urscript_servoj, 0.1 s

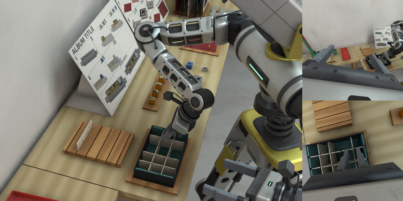R joints 80 25 -113 132 -131 101 146, 316 -120 70, 40 -27 -88, -55 -83 0, 24. L joints 6 29 47 132 -78 88 -40, 356 286 357, 67 -73 -14, -74 -62 -28, 110. Torso joints 452. Base. Camera 687 748 1051, -25 -71 -66, -95 31 4
servoj([1.3912, 0.4290, -1.9702, 2.3004, -2.2930, 1.7561, 2.5498]) # right
rq_move(200) # right
servoj([0.1015, 0.5069, 0.8277, 2.3103, -1.3695, 1.5331, -0.7010]) # left
rq_move(0) # left
set_torso([0.452])
set_base([0.000, 0.000, 0.0000])

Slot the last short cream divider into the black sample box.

servoj([1.4736, 0.5125, -1.9531, 2.3414, -2.2812, 1.6920, 2.3843]) # right
servoj([0.1020, 0.5075, 0.8268, 2.3104, -1.3700, 1.5328, -0.7000]) # left
set_base([0.000, 0.000, -0.0001])
